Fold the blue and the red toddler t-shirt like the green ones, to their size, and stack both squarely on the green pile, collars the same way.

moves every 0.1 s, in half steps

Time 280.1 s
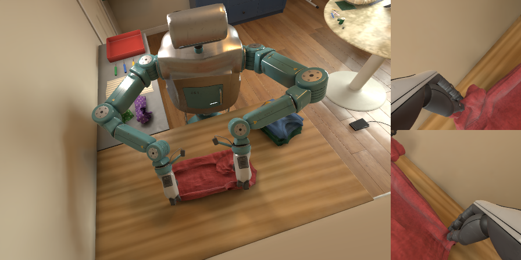C556 R458695295504598479521478405000t516540625i522552626m503547626e389647368 L521682305502598482486518597000t514461625i522448626m505448626e583622366

R496498516486500497500 L488496549486482497500
R496500516484500496500 L488504550484482496500
R496504517484500496500 L488512549483480494500
R496504517483500496500 L486518548483480494500
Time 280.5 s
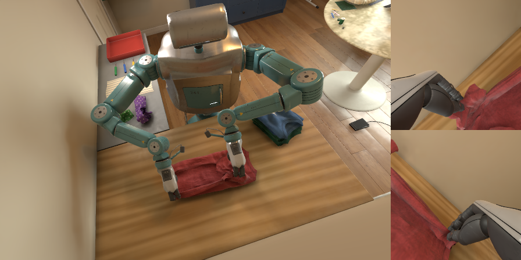C556 R457695298507594468520467408000t516540625i522552626m503547626e385651372 L519682316508595471474530592000t514461625i522448626m505448626e578622364

R496504517483500496500 L485522546483480494500
R496504516483500496500 L488526542483480494500e440516477
R497506514483500496500 L488530540483482492500e431510479
R495510513484500496500 L489532534483484492500e428510482
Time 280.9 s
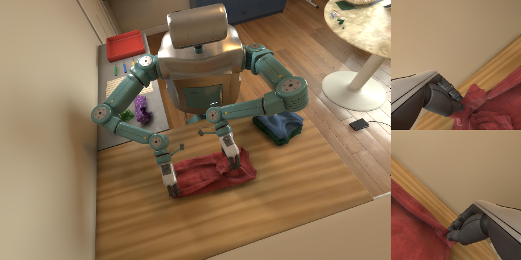C556 R457696301510589456519455413000t516540625i522552626m503547626e381655376 L516687324517590460463543582000t514461625i522448626m505448626e565626359

R497508512488500497500 L491528527487486493500e446516487
R498506508490500498500 L494520517493490496500e461520492
L498512510497494497500
hold
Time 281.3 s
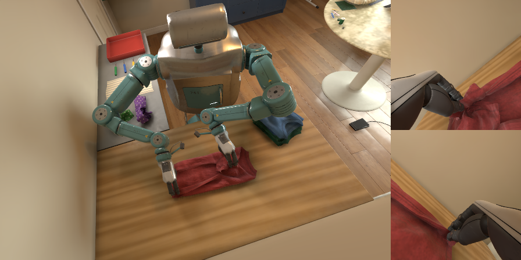C556 R456697302511586450518449416000t516540625i522552626m503547626e380658378 L515691329523587456459550576000t514461625i522448626m505448626e557629358

hold
hold
L499500498502500500500
R500504498502500500500 L500504498503502503500
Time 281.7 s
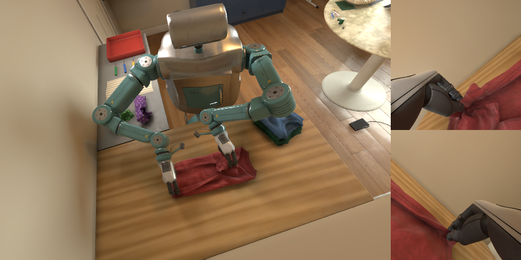C556 R456697302511586450518449416000t516540625i522552626m503547626e380658378 L515692328523587456459549577000t514461625i522448626m505448626e556629358

R500506498504500501500 L500508498507506504500
R502508499506500501500 L502510499507506504500
R501508496506500501500 L500510498507506504500
R501508496508500502500 L500510498509506504500
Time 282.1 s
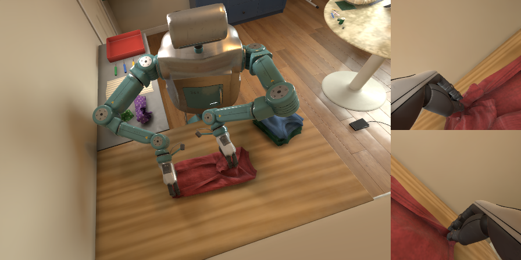C556 R456699302510588453519452414000t516540625i522552626m503547626e381658377 L515694328519590460461544581000t514461625i522448626m505448626e560629358

R501506496506500501500 L502510499509506504500
R500504498504500501500
L500502500
hold
hold
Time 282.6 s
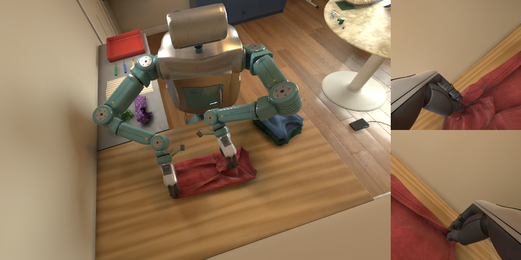C556 R456699302510589456519455413000t516540625i522552626m503547626e381658376 L515695328517591463462541583000t514461625i522448626m505448626e562629358

R500498500502500500500t505541477i496471485m502487492 L500500500502502500500t506460478i496527485m500515492
R500498500504500501500t503529485i497482491m501495495 Lt505473487i498516492m500506496
R500498500504500501500t501504496i499502498m500513500 L500498498503502503500t502500498i499494499m499489499
R500500500504500501500t499485499i499517500m501518500 L500498498503502503500t502521500i501476500m499481499
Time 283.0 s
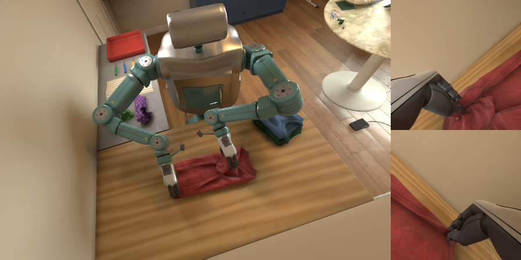C556 R456699302509590458519457412000t515540624i522553626m503550625e381657376 L515695328516592464463539584000t512460624i518446626m505445625e563628359

R500500500504500501500t500481500i499517499m501522501 L500498500504502501500t503524500i503482499
R500498500504500501500t500481501i499517499m501515500 L500500500504502501500t501521500i502482499m500484500
R500498500506500501500t500492500i500507500m500507500 L500500500504502501500t500508499i501493499m500492500
R500498500506500501500t500498500i500502500 L502500500503502503500t500502500
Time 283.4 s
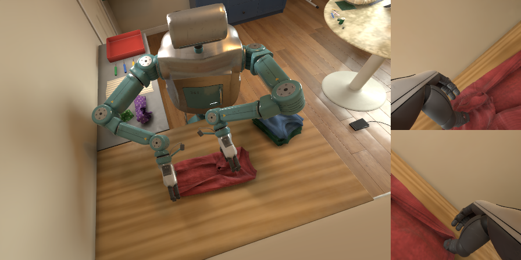C556 R456699302508592461519460410035t515522624i521572625m504572625e382656375 L515695328514593466464536586044t515483624i521424625m504425625e565628359

R500498500504500501500 L502498500503502503500
R500498500504500501500i500499500e503488495 L500498500504502501500
Rt500501500 Lt500499500
hold
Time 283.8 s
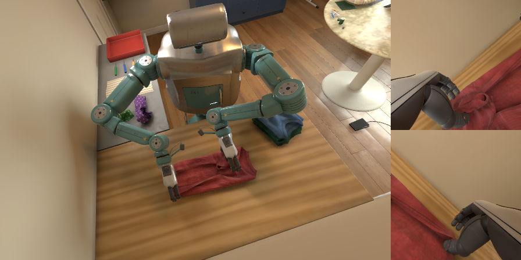C556 R456698302508593463520462409034t515522624i521571625m504572625e382654374 L515694328513594469465534587044t515483624i521423625m504424625e566627359

hold
hold
R500500500502500500500
R500500498508500502500 L500500498505500503500
R502498499514500503500 L499500496511500505500
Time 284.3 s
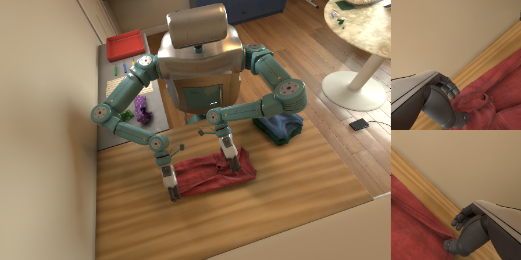C556 R456699302507594467520466408034t515523624i521571625m504572625e382653374 L515694328512595471464531588044t515483624i522423625m504424625e567627360

R503496497521500505500 L497498495517502506500
R503494497527500507500 L495498495522502510500
R503494497529500507500 L497498495524502510500e525492508
R505494497529500507500 L497500495524502510500
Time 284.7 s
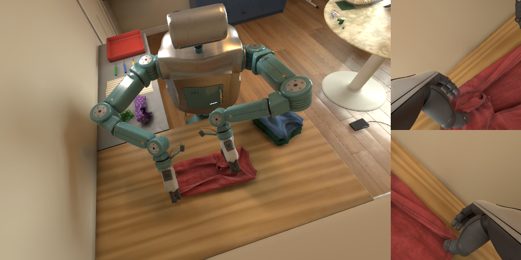C556 R457698302503599486521485403034t515523624i521571625m504572625e386648370 L514694328506599487464515592044t515483624i522423625m504424625e571626361

R503496497531500508500 L497500495524502510500
R503496497531500508500e532472479 L497500495524502510500
R502496499529500507500 L497500495524502510500
R502498499530500505500 L497500495524502510500
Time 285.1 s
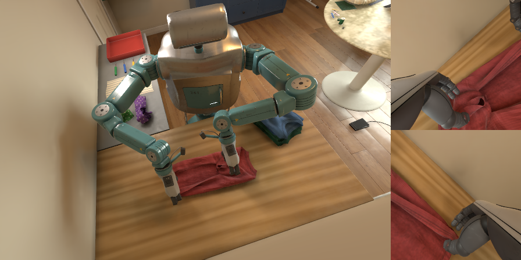C556 R457697302498600508521508403034t515523624i521571625m504572625e392643366 L513694327499600505465495594044t515483624i522423625m504424625e575626362

R502500500528500505500 L499500498520502509500
R504498501521500505500 L496500499517500508500
R500498508514500503500 L494500507511500505500
R497500514 L492500515e496496499
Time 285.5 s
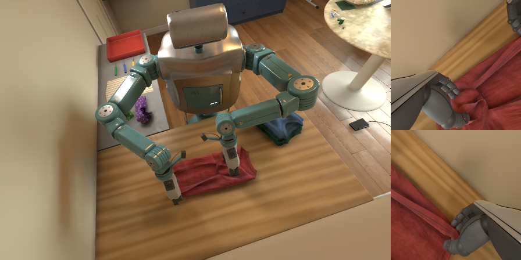C556 R457697304496598522521522405034t515523624i521571625m504572625e398641363 L512694328494599515466483593044t515483624i522423625m504424625e576627362

R493502519502500500500 L490500524e494494499
R492502523502500500500 L487500528502500500500e492494498
R494500523504500501500 L487500526
R494500523 L490500524
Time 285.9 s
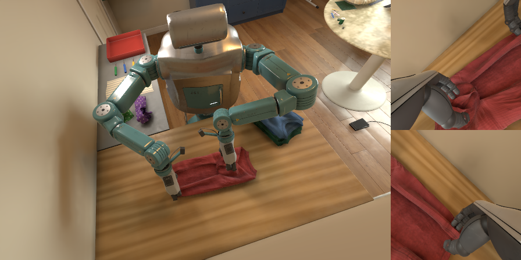C556 R456697309495597523521524405034t515523624i521571625m504572625e395641364 L510694334494598516466483592044t515483624i522423625m504424625e575626362

R495500521502500500500 L490500524
R495500519 L490498524
R495500519502500500500 L490498522
R495500519 L491496520
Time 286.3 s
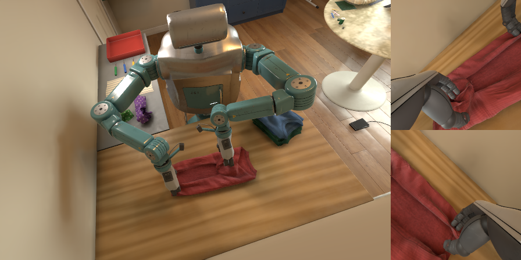C556 R455697313495597524521525405034t515523624i521571625m504572625e392641366 L508694339494598516466483592044t515483624i522423625m504424625e574626362

R495500519502500500500 L490496522
R495498519 L488494522
R496498516 L492496517
R498498510e495490503 L495496511
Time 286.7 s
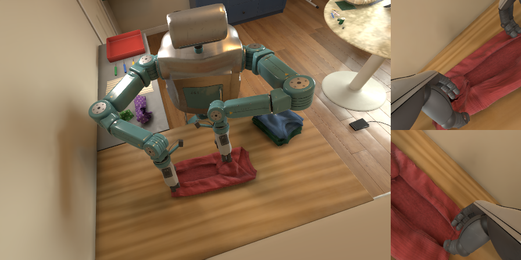C556 R454697317495597525521525405034t515523624i521571625m504572625e390641367 L506693343494598516466483592044t515483624i522423625m504424625e572626361

R499500504 L497498505
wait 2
R500500500
hold
R500496502 L500498500
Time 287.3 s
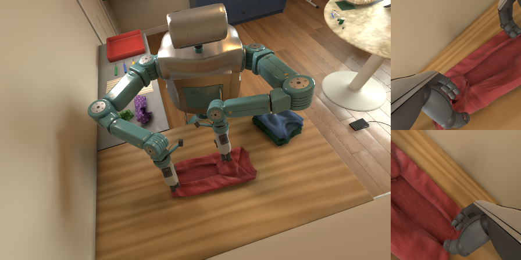C556 R454697317495597525521525406034t515523624i521571625m504572625e389640367 L506693343494598516466483592044t515483624i522423625m504424625e572625361

R497482505496494499500 L500486502498502500500
R492466508492488498500 L499472504494506499500
R485450513486482497500 L499458504491508496500
R479444518485478494500 L501450504489510495500e500460510
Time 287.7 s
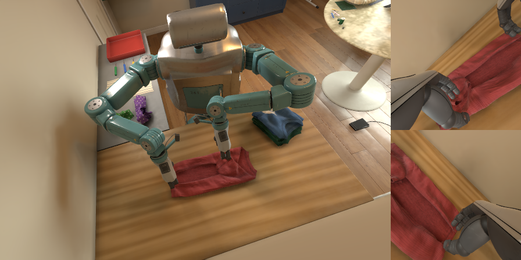C556 R453692318494598521526521406034t515523624i521571625m504572625e385638370 L506689344495599514468485594044t515483624i522423625m504424625e572622362

R477452519487474495500 L503448503488516497500
R475464519491472496500 L508452500490522500500
R473474516495472497500 L517456496492524500500
R471476518497470495500 L525458492492526498500
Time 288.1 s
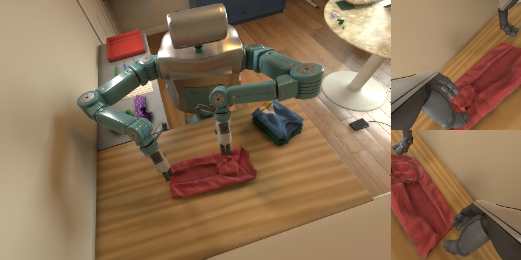C556 R448682322495599511545512411034t515523624i521571625m504572625e377636377 L507678344498600506480494598044t515483624i522423625m504424625e577616366

R467478517497470495500 L533460490492526500500
R465480516495470495500 L543462486494526501500
R465484516495470497500 L552462482494526501500
R461486517497470497500 L559464477492526500500
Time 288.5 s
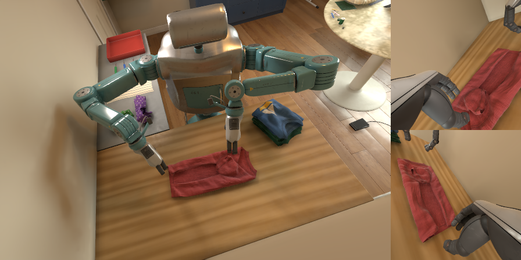C556 R440677326496600505566506425034t515523624i521571625m504572625e369637385 L516669340498600500502500600044t515483624i522423625m504424625e591615373

R459488517497470495500 L568468474492526500500e573514561
R457490516497470495500 L575470471492526500500e572516567
R455492516497470497500 L582474469494526501500
R455494516495470497500 L584478467494526499500
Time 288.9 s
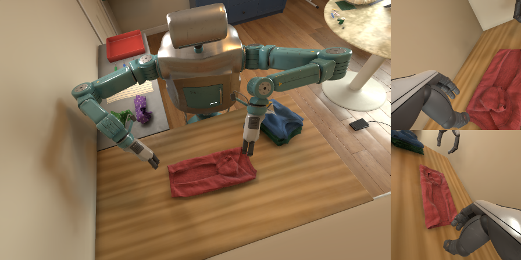C556 R431675329499600502581502441034t515523624i521571625m504572625e364638393 L532662334497600495521506598044t515483624i522423625m504424625e607619387

R462498511497476497500 L571484472494520499500
R471500507499484498500 L550490479494514499500
R484500504500492500500 L525496490498508500500
L509500496
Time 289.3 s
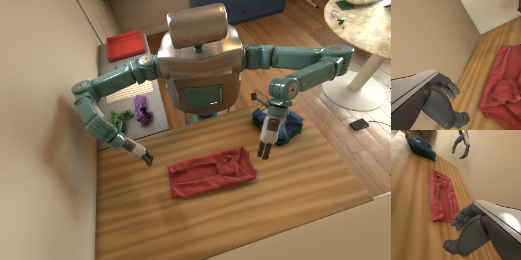C556 R425675331500600500587500451034t515523624i521571625m504572625e362639398 L543660329497600492532509594044t515483624i522423625m504424625e614624395

hold
R500500500500500500500
hold
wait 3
L498500500
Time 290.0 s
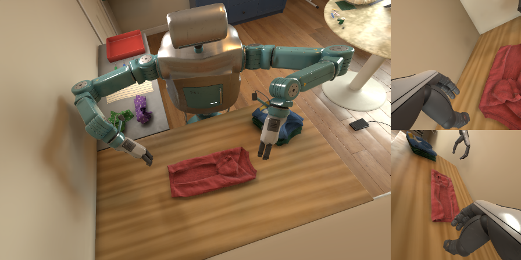C556 R425675331500600500588500452034t515523624i521571625m504572625e362638398 L543660329497600492532508594044t515483624i522423625m504424625e614624395

hold
hold
hold
R502500499500496500500 L481500495500504500500t500495500i500504500m500505500
R504500499500490500500 L458500488500510498500
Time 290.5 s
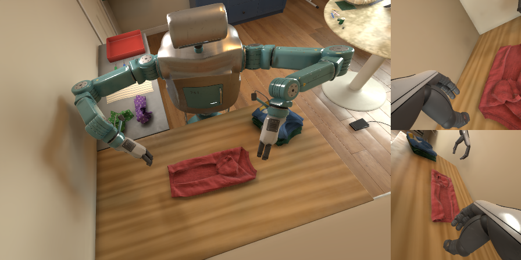C556 R425675331500600500588500453034t515523624i521571625m504572625e362639397 L541660329497600492533508594042t515482624i522424625m504425625e613623394

R505502497500486498500 L437502478502516499500e464482452
R507504498500484498500 L424506473502518499500t500501500i500499500m500499500e454484443
R509504498499482498500 L420508474500520498500t500493499i499504500m500502500e448486442
R511504499499482498500e507498487 L420510474500522498500t500499500i500501500m500501500e447490446
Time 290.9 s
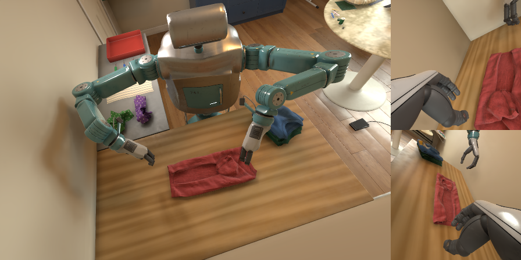C556 R427675331501600500593499463034t515523624i521571625m504572625e363639395 L526661324498600494545506589035t515478624i521427625m504428625e603620383

R513506499500482498500 L420510474502522500500t500496500i500503500m500502500
R513506499500482500500 L422512475502520500500t501487497i500508498m500505498
R513508499500482500500 L424516475502520499500t500502500i500500501m500499500
R515508499500482498500 L426518476500520498500i500498501m500498501
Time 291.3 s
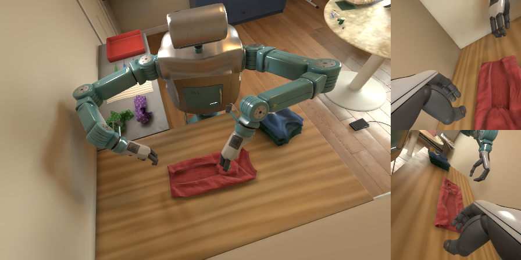C556 R430677330502600500597498476034t515523624i521571625m504572625e365639391 L510664319498600496558504581021t516469623i521433624m504432624e591620372

R515510499500482498500 L425520477500520500500t499508502
R516512500499482498500 L428520476502520500500e439508464
R516512500499482498500 L430522476502522499500e438508468
R518512500500482498500 L431524479500522498500
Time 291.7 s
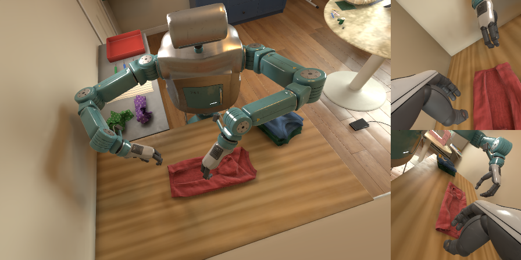C556 R433679330504600500599496489034t515523624i521571625m504572625e368641388 L494668314499600498570502571033t515477625i521429625m504429625e577622364

R518512500500482498500 L431526479500520500500
R519512498500482500500 L432526477502520500500
R519514498498482500500 L433526479502520499500
R521514499499482498500 L435528480500520498500
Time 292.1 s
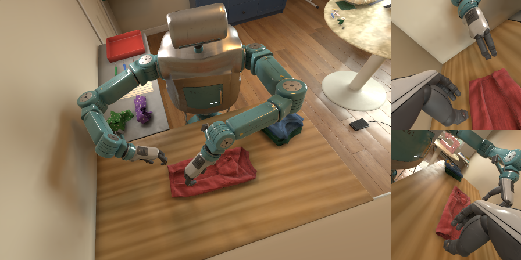C556 R437682330504600500600496503034t515523624i521571625m504572625e371643384 L479674310500600500580500560033t515477625i521429625m504429625e563627359

R520516501500484498500 L435528480500520498500
R522516501500486498500 L433532481500522498500
R529520501500488500500 L428538482500522498500
R533524502500488500500 L426544484499522498500
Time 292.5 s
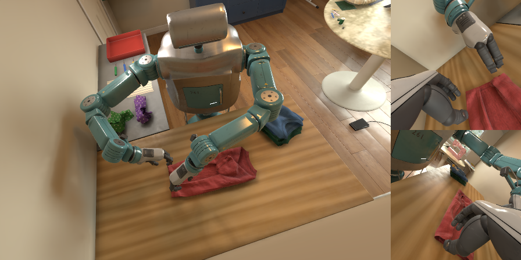C556 R442685330505600501599495514034t515523624i521571625m504572625e374645380 L465680306501600501589499546033t515477625i521429625m504429625e545634357

R531530501500488500500e519506482 L433552486499522496500
R527536500500490500500 L445558489499520496500
R516546500500494500500 L467564494499514498500
R508556502500496500500 L488566497498510500500
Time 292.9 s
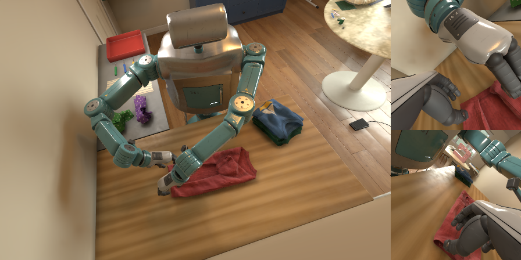C556 R448693330505600501598495521034t515523624i521571625m504572625e378648376 L453692305504600501594496533033t515477625i521429625m504429625e525642361

R502552500 L499558496
R500542500 L501544496
R500524500 L500522498
R500508500m500499500 L500508500
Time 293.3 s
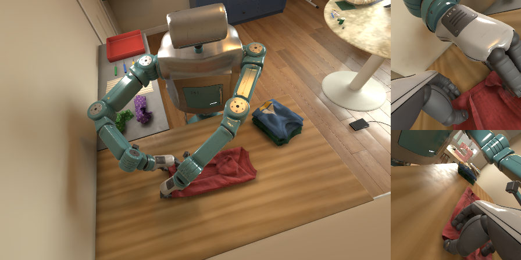C556 R448701330505600501597495522033t515523624i521571625m504571625e379652377 L453701304504600500595497531033t515477625i521429625m504429625e522647362

hold
hold
R500506500t500502500i500498500m500498500 L502504499t500497500i500503500m500503500
R502506500t500504500i500496500m500496500 L504504499t500494500i500505500m500505500
R504506501t500504500i500496500 L506504499i500505500m500506500
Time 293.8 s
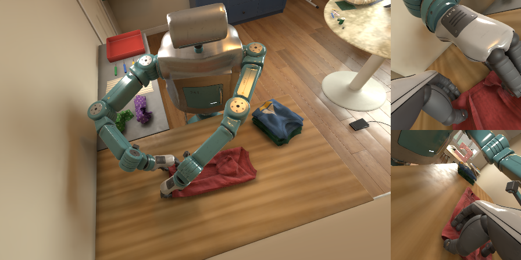C556 R448701331506600501597494522030t515524624i521569625m504569625e379652377 L453701304504600500595496531028t515475625i521432625m504431626e522647362

R504506501t500504500i500496500m500496500 L506504501t500495500i500505500m500506500
R504506501t500504500i500496500m500496501 L504506501t500495500i500505500m500506500
R504504501t500504500i500496500 L504506499t501495500i500505500m500506500
R502506500t500504500i500496500m500496501 L506506499500500500500t501494500i500506500m500506500e514494495
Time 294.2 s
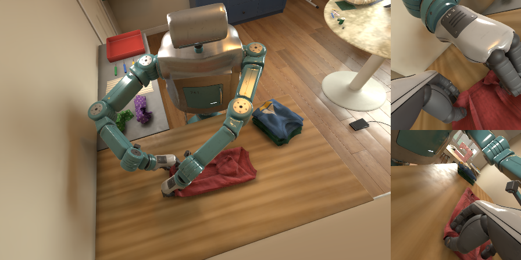C556 R450701331506600501597494522021t516528624i521564625m504565625e379652376 L454701305504600500595496531019t514472625i521437626m504438626e525647361

R502506500t500504500i500496500m500496500 L506506499t501494500i500506500m500506500e516494496
R504506501t500504500i500496500m500496500 L506506501t500493500i500506500m500506500
R504506501t500504500i500496500m500496500 L504506501t500493500i500506500m500506500
R502506500t500504500i500496500m500496501 L506506499t500493499i500506499m500506499
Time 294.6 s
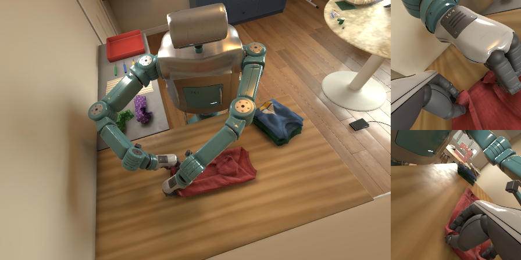C556 R451701331506600501597494522011t515533624i521559625m504560625e380652376 L455701305504600499595496531006t514466625i521445626m504446626e527646360

R502506500t500505500i500496500m500496501 L506506499t501497499i500507499m500507499
R502506500t500505500i500496500m500496500 L506506499i500506499m500507499
R502506500t500506500i500495500m500495500 L506506499i500506498
Rt500507499i500495500m500495500 Lt502481494i498510495m501506496
